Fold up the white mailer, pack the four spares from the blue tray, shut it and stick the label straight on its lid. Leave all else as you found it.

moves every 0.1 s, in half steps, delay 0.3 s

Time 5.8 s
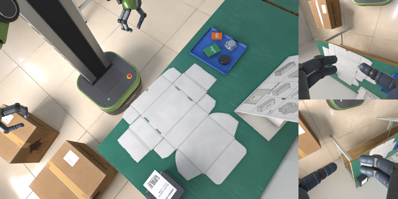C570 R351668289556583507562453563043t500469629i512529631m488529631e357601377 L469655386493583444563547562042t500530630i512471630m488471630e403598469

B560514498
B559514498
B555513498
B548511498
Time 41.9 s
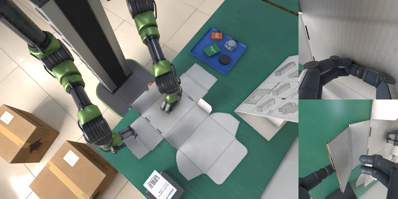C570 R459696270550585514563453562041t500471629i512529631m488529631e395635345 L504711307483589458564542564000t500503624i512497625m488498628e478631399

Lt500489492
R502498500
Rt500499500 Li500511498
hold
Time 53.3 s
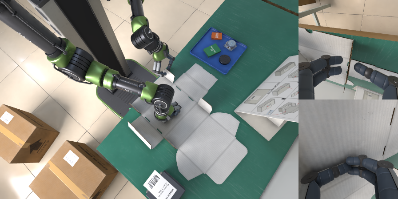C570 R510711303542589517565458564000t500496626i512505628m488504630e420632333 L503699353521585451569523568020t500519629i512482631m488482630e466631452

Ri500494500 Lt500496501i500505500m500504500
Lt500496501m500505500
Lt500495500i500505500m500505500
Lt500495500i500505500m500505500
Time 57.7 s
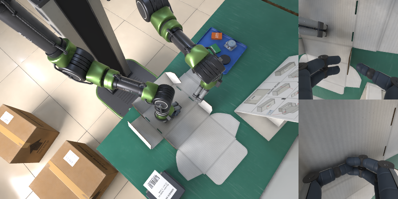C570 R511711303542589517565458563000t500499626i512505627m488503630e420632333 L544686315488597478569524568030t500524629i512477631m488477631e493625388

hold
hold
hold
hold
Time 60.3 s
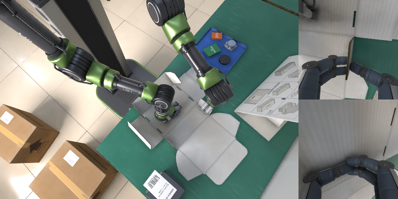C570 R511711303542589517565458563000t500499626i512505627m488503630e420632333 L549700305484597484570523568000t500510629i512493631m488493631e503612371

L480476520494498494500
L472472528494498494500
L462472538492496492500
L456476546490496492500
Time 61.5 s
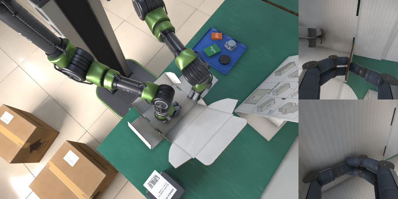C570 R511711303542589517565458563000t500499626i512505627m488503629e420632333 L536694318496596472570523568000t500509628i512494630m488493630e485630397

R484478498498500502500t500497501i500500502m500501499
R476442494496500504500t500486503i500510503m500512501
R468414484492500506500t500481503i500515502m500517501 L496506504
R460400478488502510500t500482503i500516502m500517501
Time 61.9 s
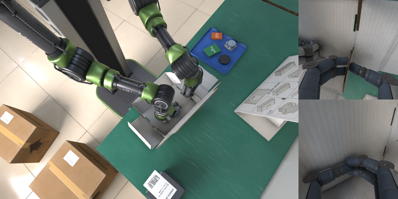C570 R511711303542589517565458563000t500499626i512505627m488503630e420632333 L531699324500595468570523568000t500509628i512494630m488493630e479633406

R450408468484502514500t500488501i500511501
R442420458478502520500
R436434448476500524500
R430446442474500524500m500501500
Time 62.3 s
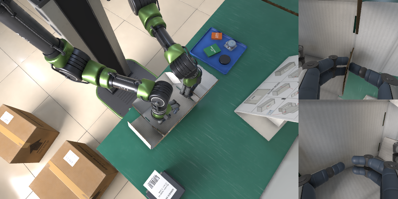C570 R506700301539591513566462565018t500482629i512517630m488517631e415634334 L530699324501595468570523568000t500508628i512494630m488493630e479633407

R432464442476500522500
R438480446480500518500
R454494456486502514500
R468502468490500510500
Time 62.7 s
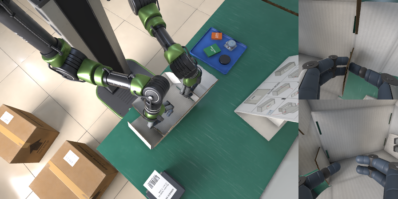C570 R496688292528596501570479568029t500476629i512523631m488522631e412634335 L530699324500595468570523568000t500508628i512494630m488493630e479633407

hold
L498504504
hold
hold
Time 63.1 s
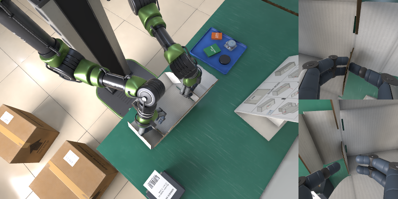C570 R487686284520598492572491569029t500476629i512523631m488523631e410634335 L530699324501595468570523568000t500508628i512494630m488493630e479633407

R504528498
R508554494t500504500i500496500m500496500
R510570494t500505500i500495500m500495500
R510562494t500505500i500495500m500495500
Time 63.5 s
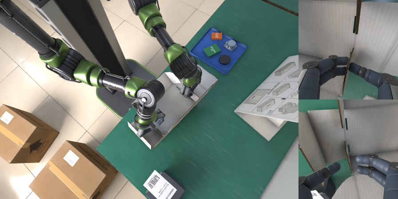C570 R487687283518598491571493570029t500476629i512523631m488523631e410634335 L530699324500595468570523568000t500508628i512494630m488493630e479633407

R506538498t500501500i500499500m500499500 Lt500495498i500506497m500507497
R504518500t500503499i500498499m500498499
Rt500502500i500498500m500498500
Rt500503499i500498499m500498499
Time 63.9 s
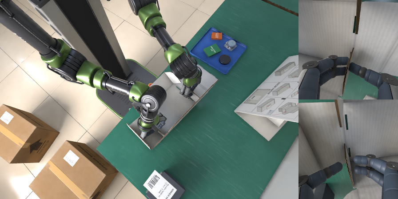C570 R488697282518598491571493570020t500481629i512518631m488518631e412634334 L530699324500595468570523568000t500508628i512494630m488493630e479633407

Rt500502500i500497500m500497500
Rt500504500i500495500m500495500
Rt500504501
Rt500504500i500495500m500495500
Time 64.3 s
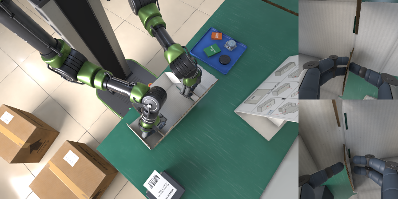C570 R489698282518598491571493570016t500483629i512517630m488517630e412634334 L530699324501595468570523568000t500509628i512494630m488493630e479633407

Rt500504500i500495500m500495500
Rt500505500i500495500m500495500
Ri500495500m500495500
Rt500499500i500495500m500500501
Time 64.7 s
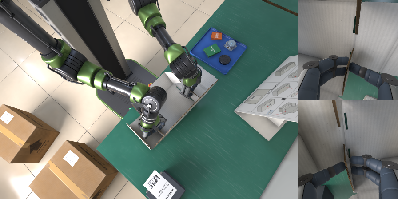C570 R489698282518598491571493570007t500487629i512512630m488511630e412634334 L530699324501595468570523568000t500509628i512494630m488493630e479633407

Rt500501499i500500499m500499499
Rt500505497i500499499m500496498
Rt500508495i500497497m500494496
Rt500508495i500496497
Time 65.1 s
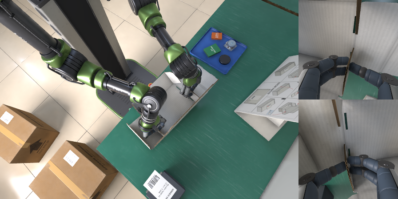C570 R489698282518598491571493570001t500489630i512506631m488509631e412634334 L530699324500595468570523568000t500509628i512494630m488493630e479633407

R496504506i500495497m500493496 L496510506
R490508506 L490514508
R482508496500496500500t500506497 L476516500502498502500
R472504478500494500500 L464512488502494502500
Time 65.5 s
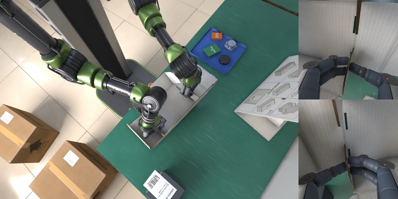C570 R489698282518598491571493570000t500492628i512507629m488508630e412634334 L530699324500595468570523568000t500509628i512494630m488493630e479633407

R464500460500490500500 L450508476502490502500
R458500448500490500500 L440506470502488500500i500507495m500505498
R456500446500490500500 L438506468500490500500
R460500452500492500500i500497498m500488494 L442506470500490500500
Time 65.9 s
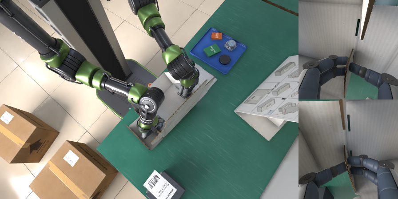C570 R486699281519598491569493572000t500492628i512506629m488510630e411634335 L527700323501595468569523569000t500509628i512493631m488494629e478633407

R472502468 L462506480
R486504484 Lt500496499i500506496m500503499
L492506498t500499500i500502499m500501500
Ri500497499m500490495 Lt500501500i500499500m500499500
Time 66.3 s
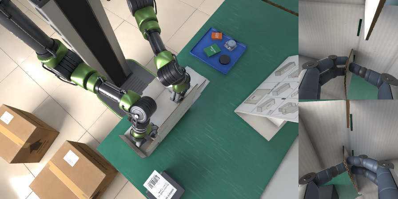C570 R480699273519598493565492576000t500492629i512506629m488511631e408635335 L518701318503595468564522573000t500509628i512493631m488494629e477633405

R498504498 Lt500502500i500498500m500498500
Lt500504500i500497500m500497500
Lt500505500i500496500m500496500
Rm500488495 Lt500513500i500488499m500488500
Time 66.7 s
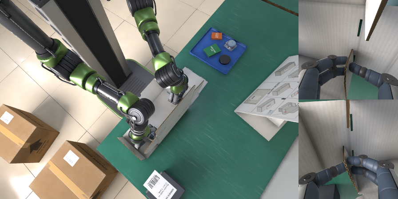C570 R479700271519598493564493576000t500492629i512506629m488511631e407635335 L517701317503595468564523574000t500509628i512491631m488493630e477633403

Lt500511501m500488501
Lt500506501
Li500497500
L500498502
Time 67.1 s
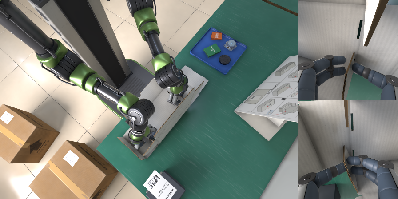C570 R479700271520598493564493576000t500492629i512506629m488511631e407635335 L516701317503595468564523574016t500518628i512484631m488486630e477633403

L500492502
L498482506
L498454514
L496430522t500501500
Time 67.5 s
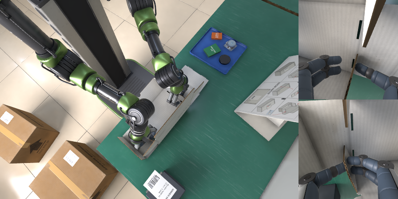C570 R479700271520598493564493576000t500492629i512506629m488511631e407635335 L516701317503595468564523574025t500522629i512479630m488479631e477633403

L498436520
hold
hold
hold
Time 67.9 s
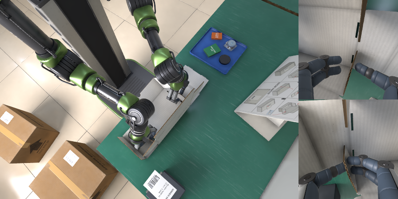C570 R479700271520598493564493576000t500492629i512506629m488511631e407635335 L516694320503595468564523574026t500522629i512479630m488479631e476633406

Rm500489494
hold
L490482512492500510500t500495500i500505500m500505500
L476452534476500526500
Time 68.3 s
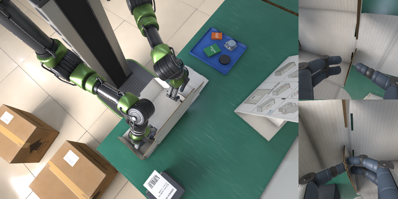C570 R479700271520598493564493576000t500492629i512506629m488511631e407635335 L516691320503595468564523574026t500523629i512479630m488479631e476633407

L462430548462496540500t500495500i500505500m500505500
L456428548458492550500t500495500i500505500m500505500
L458442534462486556500t500495500i500505500m500505500
L464462518470482562500t500495500i500505500m500505500
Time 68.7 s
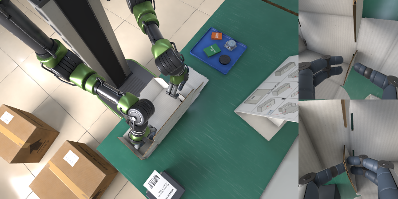C570 R479700271520598493564492576000t500492629i512506629m488511631e407635335 L514687323496592462561532572018t500519629i512483630m488483631e475634410

L468478508474478564500t500495500i500505500m500505500
L470488502478474566500t500495500i500505500m500505500
L472494500480470566500t500495500i500505500m500505500
L472494500482468564500t500495500i500505500m500505500
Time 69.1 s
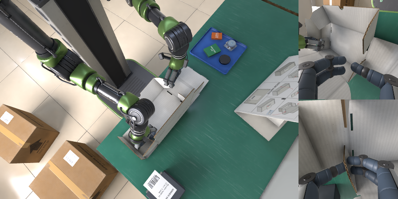C570 R479700271519598493564493576000t500492629i512506629m488511631e407635335 L507678328473577442540564566007t500513629i512488630m488488631e472635422

L472496500482466564500t500499500i500501500m500501500
L470496500484466562500t500497498i500503498m500503498
L470496500484464562500t500494496i500505497m500505497
L470496500486464562500t500492495i500506497m500507497
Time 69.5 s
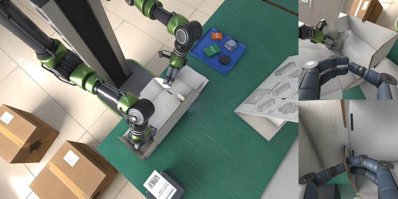C570 R479700271519598493564493576000t500492629i512506629m488511631e407635335 L502676328459556428503579561000t500507629i512494631m488494631e471635424

L470496500486464562500
L470494500488464562500t500498500i500501500m500502500
L470496500488462562500t500501501i500500501m500500501
Rt500505497i500498499m500488493 L470494500490462562500
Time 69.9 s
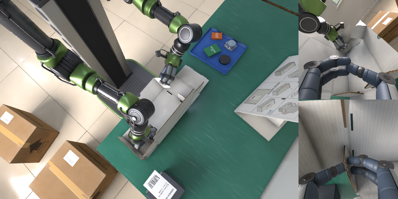C570 R479700271519598493564493576000t500492629i512506629m488511631e407635335 L497675327459534415463578550000t500504627i512496629m488497629e467635427

L472496500490462558500
L474496500490466554500t500499500m500501499
L478496500492472544500
L482498500494480532500
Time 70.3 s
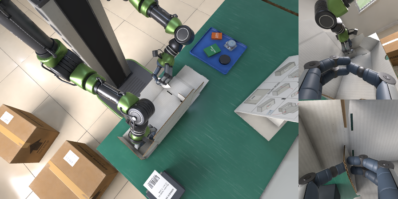C570 R479700271519598493564493576000t500492629i512506629m488510631e407635335 L493674327470515406428561533000t500505628i512496630m488496631e463635431

L490498500496488520500
L494500500498494510500
hold
hold
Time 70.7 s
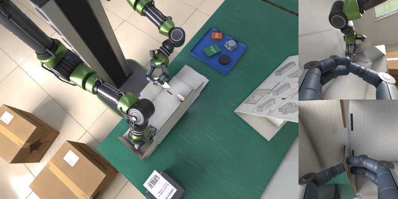C570 R479700271519598493564493576000t500492628i512506629m488510630e407635335 L490673326482505402412543518000t500505629i512496630m488496630e459634436

hold
hold
hold
hold
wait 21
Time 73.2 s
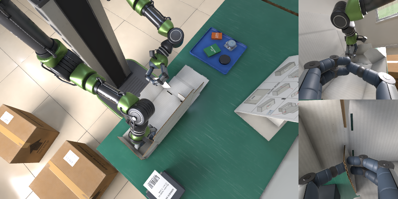C570 R479700271519598493564493576000t500492628i512506629m488510630e407635335 L489673326484504401410540517000t500505629i512496630m488496630e458634437

hold
hold
hold
hold
hold
hold
Rt500505498m500488492
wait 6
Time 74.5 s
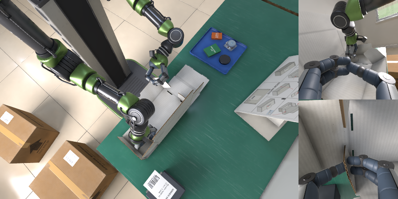C570 R479700271519598493564493576000t500491628i512506629m488510630e407635335 L489673326484504401410540517000t500505629i512496630m488496630e458634437

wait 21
R500502504
R504500506
R506500508
R508500510
R508502510
R508502510
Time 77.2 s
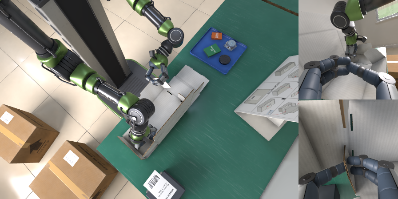C570 R479700271519598493565493576000t500492628i512506629m488510630e407635335 L489673326484504401410540517000t500505629i512496630m488496630e458634437

R506504508500500500500
hold
hold
R500504500
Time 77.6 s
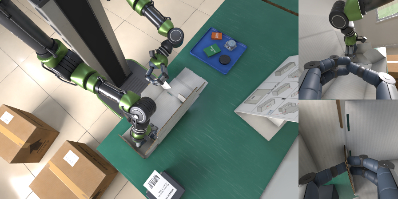C570 R480700273519598493565493576000t500492628i512506629m488509629e408635335 L489673326484504401410540517000t500505629i512496630m488496630e458634437

hold
hold
hold
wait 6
Rt500504499i500496498m500491494
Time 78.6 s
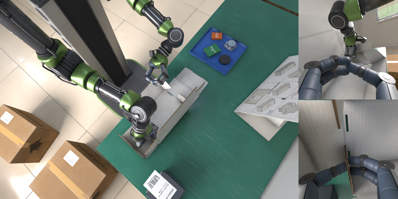C570 R481700273519598493564493576000t500492628i512506629m488508629e408635335 L489673326484504401410540517000t500505629i512496630m488496630e458634437

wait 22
Ri500495498m500492495
hold
hold
R500506502 L500532518498502498500
R500508502 L502566532
L500592532496504496500
L500590520496502496500
L510566496
L526534478
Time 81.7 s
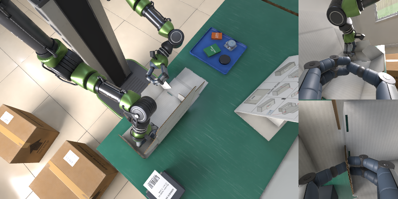C570 R480700273519598493565493576000t500492628i512506629m488508629e408635335 L490679329483504402411541517000t500505629i512496630m488496630e458634436

L544502460504500502500
L554480450506500506500
L558474446508500508500
L556478448508500508500
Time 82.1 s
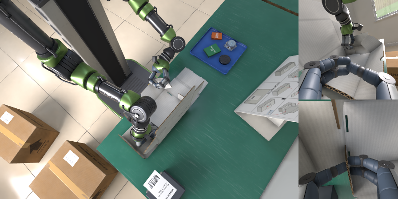C570 R480700273519598493565493576000t500492628i512506629m488508629e408635335 L492689329482502402411543517000t500505629i512496630m488496630e463635431

L556490450508500508500
L552500452508500508500
L536502466506500506500
L520504480
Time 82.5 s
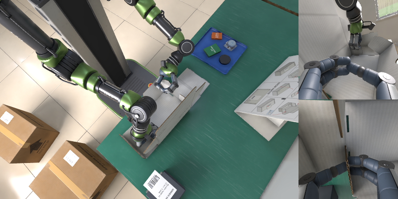C570 R481700273519598493565493576000t500492628i512506629m488508629e408635335 L501686320482505402410538519000t500505629i512496630m488496630e470635424

hold
Ri500495497m500493496
hold
hold
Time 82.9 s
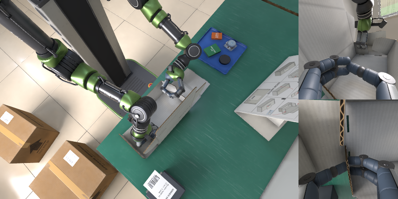C570 R481700273519598493565493576000t500492628i512506629m488508629e408635335 L507686315482508402408534520000t500505629i512496630m488496630e477635418

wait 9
L512506488500502500500
L528510474500506502500
Ri500494496m500493497 L534514468502506504500
L530516472504504506500
L520518480508502510500
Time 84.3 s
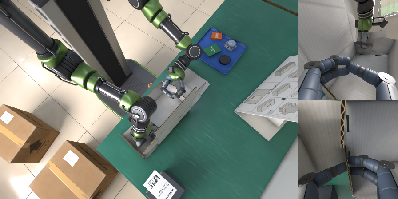C570 R481700273519598493565493576000t500492628i512506629m488508629e408635335 L508686314482509402408534520000t500505629i512496630m488496630e478635417

L512518488510500512500
L504518490512500514500
L496518492512500512500
L492516492
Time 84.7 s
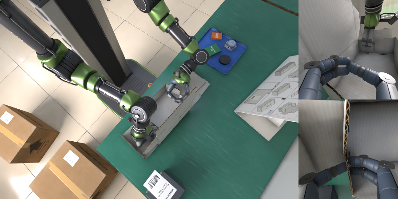C570 R481700273519598493565493576000t500492628i512506629m488508629e408635335 L513689310479512403407529523000t500505629i512496630m488496630e486633410

L488516492502502504500t500497498i500503499m500502499
L490514494t500494497i500504498m500504498
Lt500494496m500505497
Lt500496498m500504498
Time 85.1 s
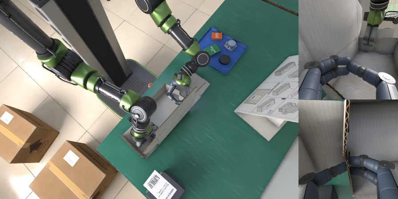C570 R481700273519598493565493576000t500492628i512506629m488508629e408635335 L514690308479517404406522524000t500505629i512496630m488496630e488632407

hold
hold
R500504502t500502499i500497498m500497498
R500500502t500500499i500499500m500499500 Lm500503499
R498492502t500498500i500501500m500501500
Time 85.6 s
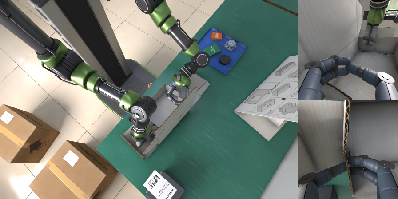C570 R481700273519598493565493576000t500492628i512506629m488508629e408635335 L513691307479517404406523525000t500503628i512496630m488496630e488632407

R496478504t500499500 L494512502
R492446508t500499500i500502499m500502499 Lt500498499
R486416512502500498500i500501500m500500499
R468394504510504490500t500490500i500510500m500510500 Li500503499
R448392490520506480500t500482500i500518501m500518501
R430410472528508472500t500482501i500519501m500518501
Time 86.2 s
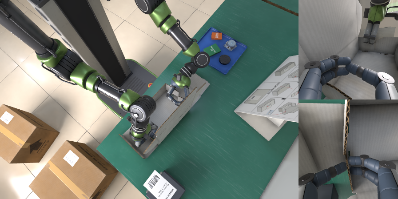C570 R480697274519598493565493576002t500490629i512508629m488509630e407635335 L513691307479518404406523525000t500504628i512496630m488496630e488632407

R420436460532506468500 Li500502499
R414470448534504466500m500506501 Lm500503499
R410498442534502466500
R416530444534502466500t500499500
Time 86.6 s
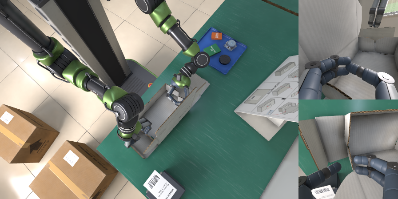C570 R473680273527596501566481573031t500475629i512522630m488523630e402635338 L513691307479517404406523525000t500504629i512497630m488496630e488632407

R424556452532502468500m500501500
R444582470532500470500
R464598488528500472500
R490598512514502484500
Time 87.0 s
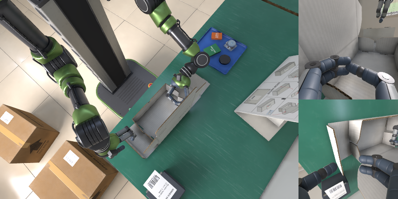C570 R459677265546587519560454565041t500470629i512529630m488529631e400635338 L513691307479517404406523525000t500504629i512496630m488496631e488632407

R510588528500504494500
R520564534490504502500
R522542530490504504500i500501501
R516520520
